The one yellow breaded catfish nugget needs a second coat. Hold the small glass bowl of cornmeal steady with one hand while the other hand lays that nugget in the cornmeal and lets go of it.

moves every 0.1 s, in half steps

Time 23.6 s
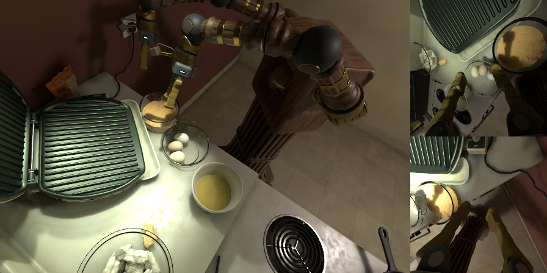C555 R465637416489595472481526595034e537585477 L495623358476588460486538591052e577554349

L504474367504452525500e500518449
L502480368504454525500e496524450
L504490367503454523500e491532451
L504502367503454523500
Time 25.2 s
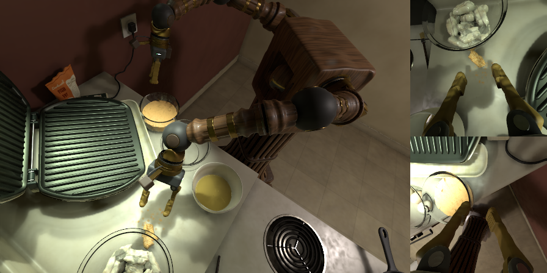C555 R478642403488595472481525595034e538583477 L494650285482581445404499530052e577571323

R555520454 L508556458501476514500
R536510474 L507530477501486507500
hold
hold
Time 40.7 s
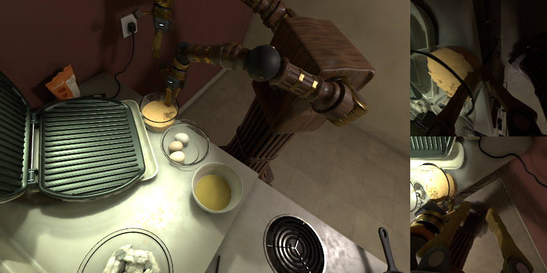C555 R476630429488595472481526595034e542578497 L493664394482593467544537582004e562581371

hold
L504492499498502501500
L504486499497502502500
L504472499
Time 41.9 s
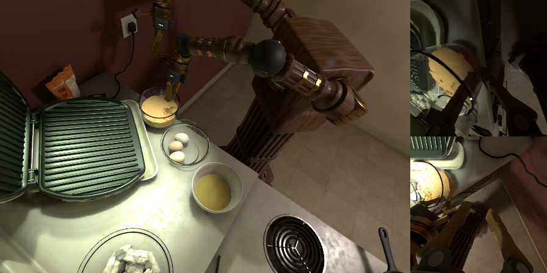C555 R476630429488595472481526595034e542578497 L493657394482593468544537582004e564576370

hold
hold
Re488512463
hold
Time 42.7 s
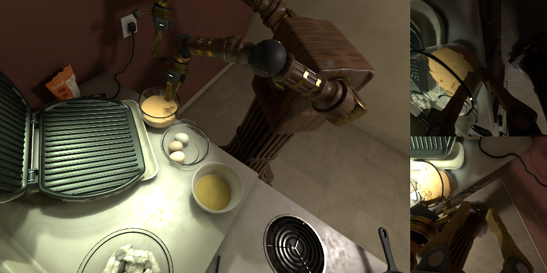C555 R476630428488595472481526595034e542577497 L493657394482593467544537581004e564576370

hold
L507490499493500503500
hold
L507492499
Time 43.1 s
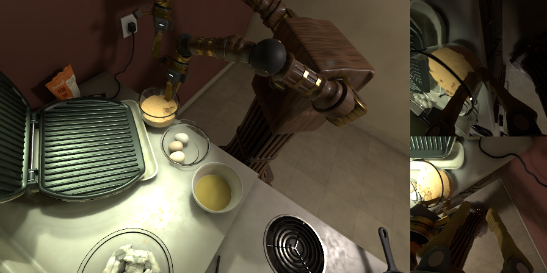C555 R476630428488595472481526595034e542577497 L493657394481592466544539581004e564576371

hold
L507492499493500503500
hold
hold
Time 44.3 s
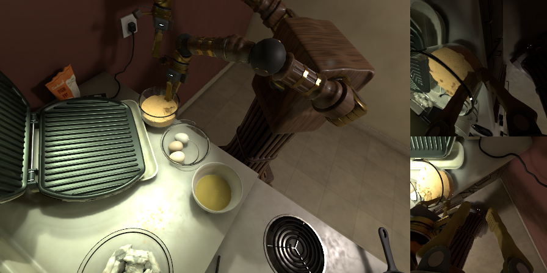C555 R476630429488595472481526595034e542577497 L493657394481592466544539581004e564576371

hold
hold
hold
hold
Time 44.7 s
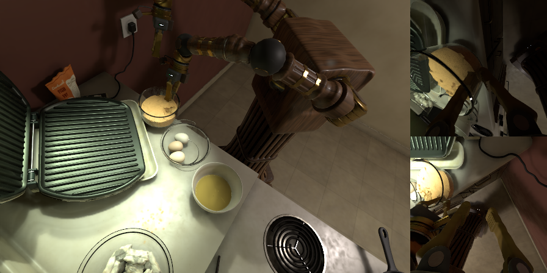C555 R476630429488595472481526595034e542577497 L493657394481592466544539581004e564576371

hold
hold
hold
hold
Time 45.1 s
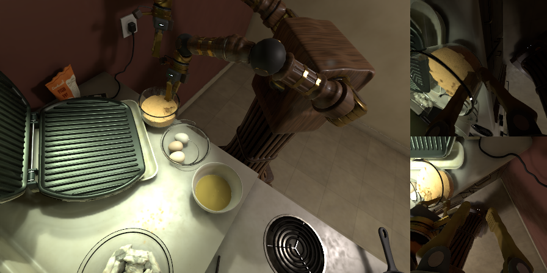C555 R476630429488595472481526595034e542577497 L493657394481592466544539581004e564576371

hold
hold
hold
hold
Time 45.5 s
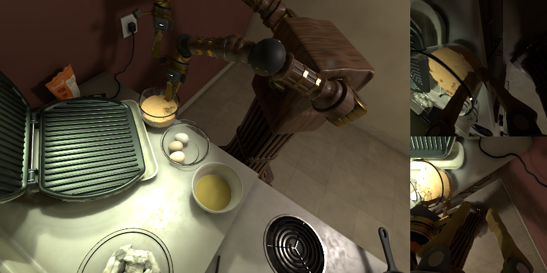C555 R476630429488595472481526595034e542577497 L493657394481592466544539581004e564576371

hold
hold
hold
L507480499
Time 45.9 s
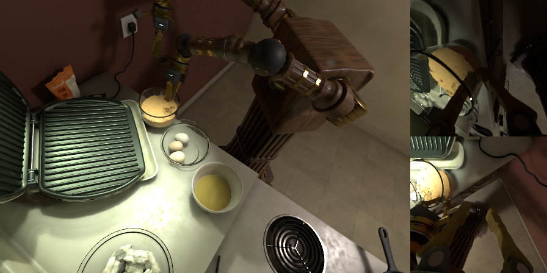C555 R476630429488595472481526595034e542577497 L493657394481592466544539581004e564576371

L507466499
L507442499
L507422497
L508406491494498502500
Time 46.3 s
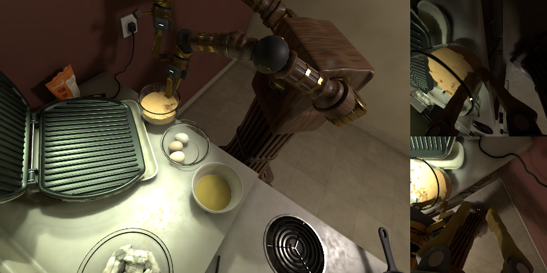C555 R476630429488595472481526595034e542577497 L493651394481592466544539581004e565573371

L511402481494496502500e501496489
L518412455494490502500e502492470
L525430426494486502500e503490449
L535454393494478502500e507486435
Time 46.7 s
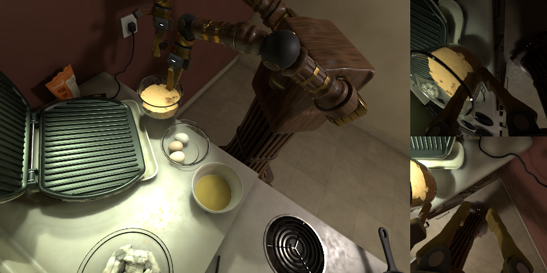C555 R476630429488595472481526595034e542577497 L495638389482592465541539582004e568566365

L540472371494474502500e511486427
L543484358494470502500e513490423
L544490353494468502500e513496423
L544492350494468502500e514502425
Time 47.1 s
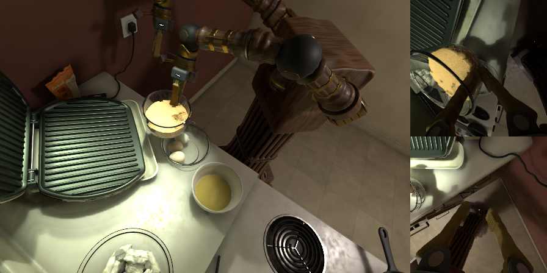C555 R476630429488595472481526595034e542577497 L500636367487592463527539588004e573560350

L545492351493468501500e514508428
L545492351493468501500e515512432
L546490353493468501500e514514438
L545490351493468501500e514518440
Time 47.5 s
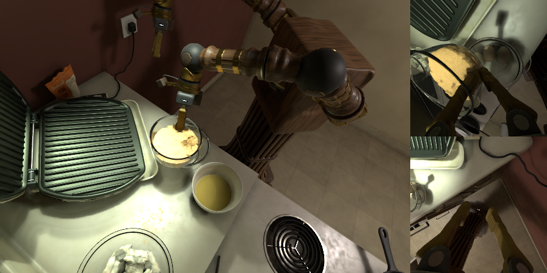C555 R476630428488595472481526595034e542577497 L506636343494592462511538592004e579558335

L545490351493470501500e512522444
L545490351493470501500e509528447
L546490353493468498500e508530453
L546490353493468498500e503534456
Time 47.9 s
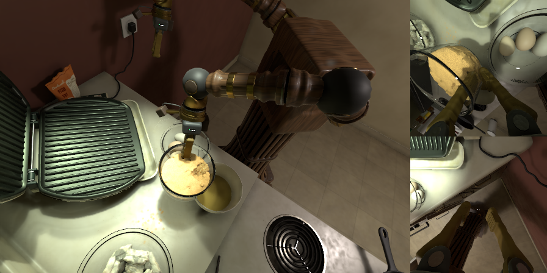C555 R476630428488595472481526595034e542577497 L513636320500592462495538592004e586558322

L546488353493468498500e499538460
L544488357493470501500e494540464
L544488365492472499500e489540473
L536488392492476499500e479538486
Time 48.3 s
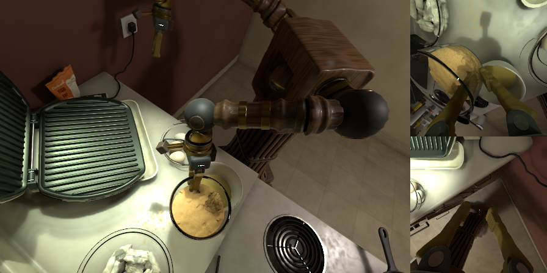C555 R476630428488595472481526595034e542577497 L519636296506593463479538590004e592561313

L530488422493482498500e470534498
L519490457e463530509
L513488482493496498500e458526515
L509488495492500496500e456522522
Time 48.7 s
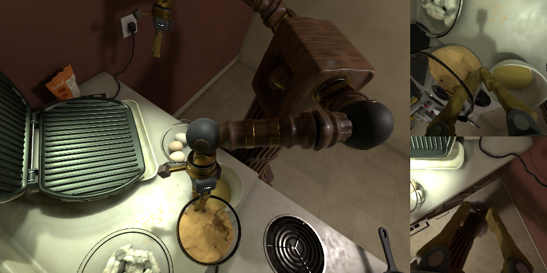C555 R476630428488595472481526595034e542577497 L521636286509593464472538588004e594563309

Le455522523
L508488501493500495500e456522525
L508488501493500495500e456522522
Le456522522
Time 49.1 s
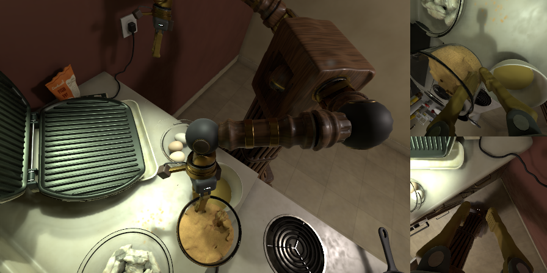C555 R476630428488595472481526595034e542577497 L522636286510592463472538588004e594563310

Le459520522
Le459520522
Le459520522
Le459520522
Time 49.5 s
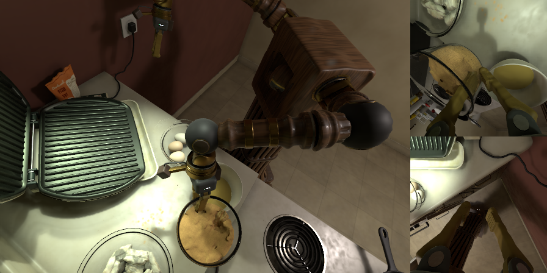C555 R476630428488595472481526595034e542577497 L522636286510592463473538588004e594563309

Le459522522
Le459522522
Le459520522
Le459520522
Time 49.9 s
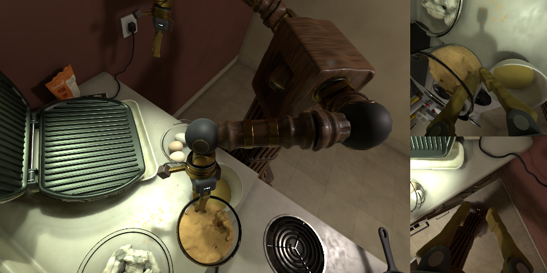C555 R476630428488595472481526595034e542577497 L522636286511592463473538588004e594563309

Le459520522
Le459520522
Le459520522
Le459520522
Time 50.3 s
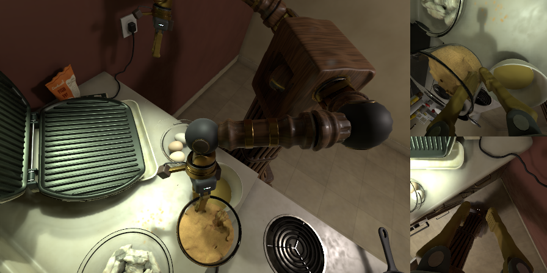C555 R476630428488595472481526595034e542577497 L522636286510592463473538588004e594563309

Le459522522
Le459522522
Le459520522
Le459520522
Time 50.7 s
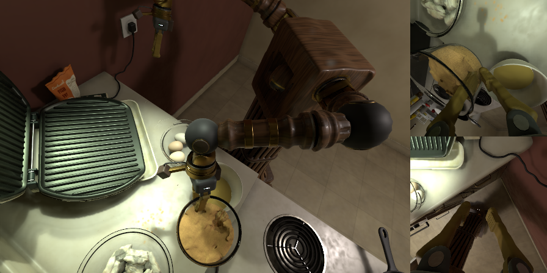C555 R476630428488595472481526595034e542577497 L522636286511592463473538588004e594563309

Le459520522
Le459520522
Le459520522
Le459520522
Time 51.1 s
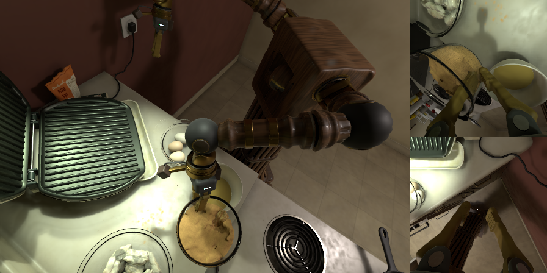C555 R476630428488595472481526595034e542577497 L522636286510592463473538588004e594563309

Le459522522
Le460520524
hold
hold
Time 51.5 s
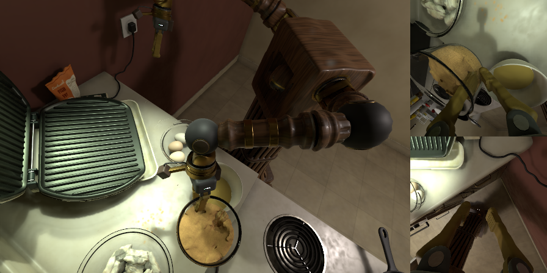C555 R476630428488595472481526595034e542577497 L522636286510592463473538588004e594563310

hold
hold
hold
hold
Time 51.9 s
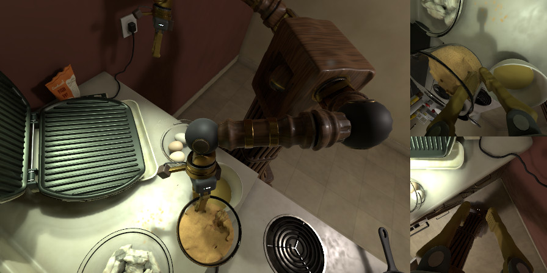C555 R476630428488595472481526595034e542577497 L522636286510592463473538588004e594563310

hold
hold
hold
hold
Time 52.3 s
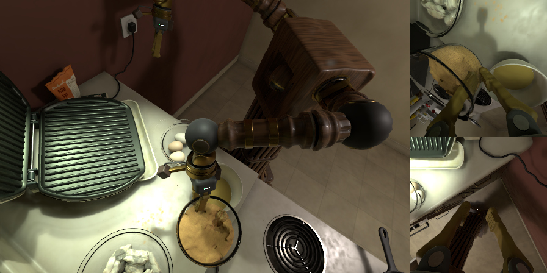C555 R476630428488595472481526595034e542577497 L522636286510592463473538588004e594563310

hold
hold
hold
hold
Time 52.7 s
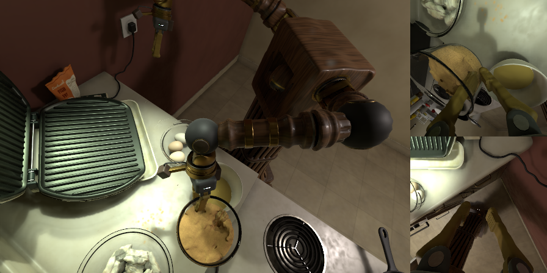C555 R476630428488595472481526595034e542577497 L522636286510592463473538588004e594563310

L510496490493498495500
L514504479493494495500
L517522463492492496500
L518538455493490498500
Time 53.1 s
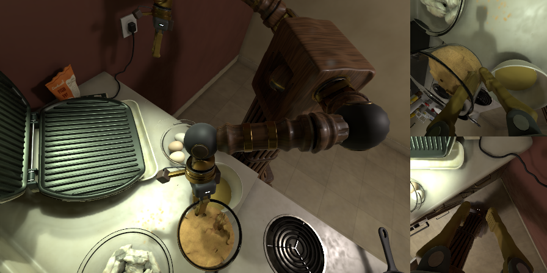C555 R476630428488595472481526595034e542577497 L522638283512592463471539588004e593564309

L514558460493490498500
L507572474
L501580492493494498500
L494578505
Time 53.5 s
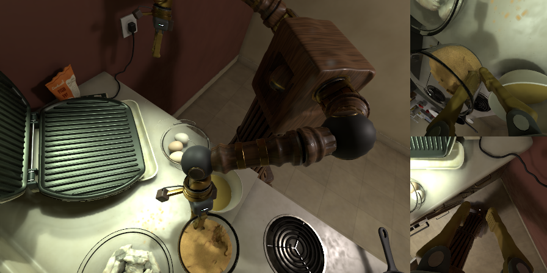C555 R476630428488595472481526595034e542577497 L523650278514592464467538586004e590570308

L487562516
L482546522
L480532523
L482522522
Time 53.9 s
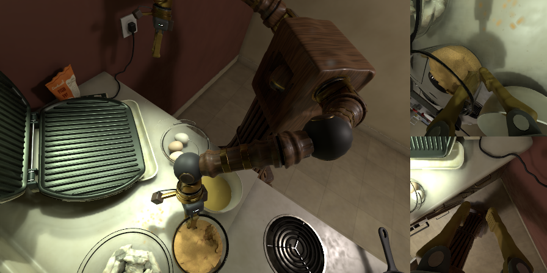C555 R476630428488595472481526595034e542577497 L519661281514592464466538586004e584576310

L491512517495500497500
L496504511
hold
L505500503501500502528
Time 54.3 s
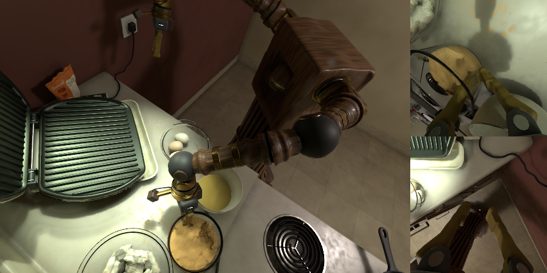C555 R476630428488595472481526595034e542577497 L517664283514592463466539586004e581579312

hold
hold
hold
L508498501
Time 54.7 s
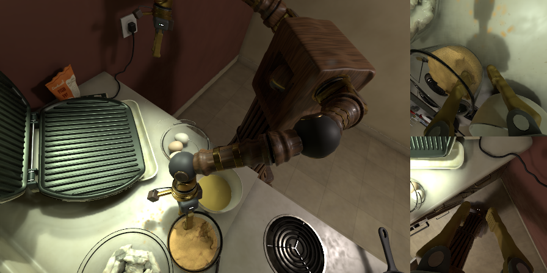C555 R476630429488595472481526595034e542577497 L517664283513593465466538586034e581579312

L508480504
L507456505
L505424509
L505400516e491486520
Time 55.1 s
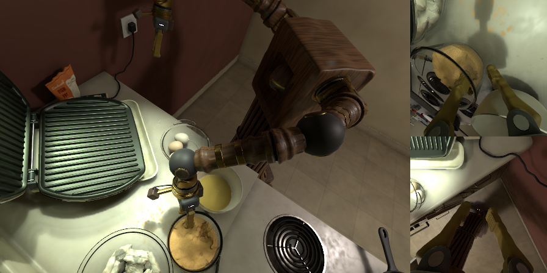C555 R476630429488595472481526595034e542577497 L517659283513593464466538586034e582576312

L516382526
L527378534
L533392535
L532414533
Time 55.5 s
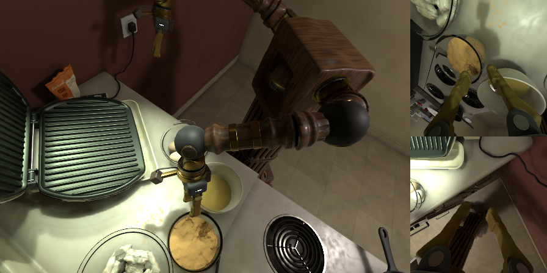C555 R476630429488595472481526595034e542577497 L519641288513593464466538586034e588566313

L523446523
hold
hold
hold
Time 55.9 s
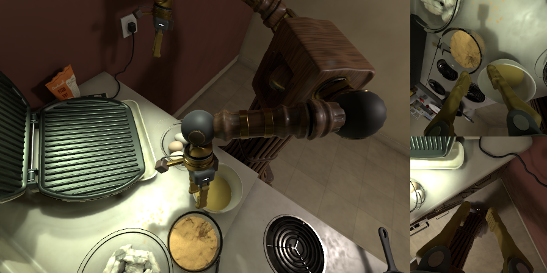C555 R476630429488595472481526595034e542577497 L521635291513592464466538586034e591561313

hold
hold
hold
hold
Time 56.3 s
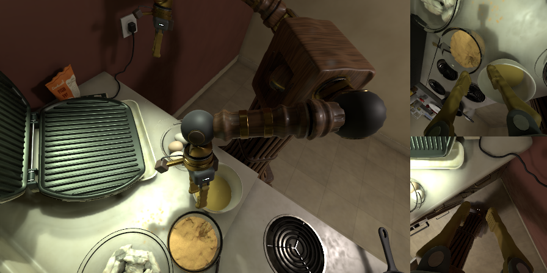C555 R476630429488595472481526595034e542577497 L521635291514592464466538586034e591561314

hold
hold
hold
hold
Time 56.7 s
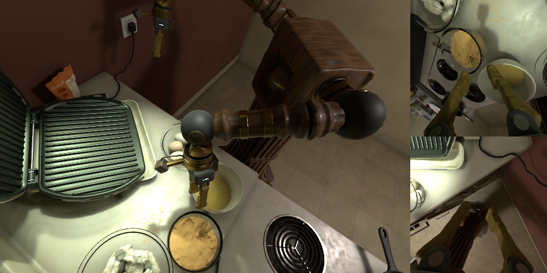C555 R476630429488595472481526595034e542577497 L521635291514592464466538586034e591561314

done
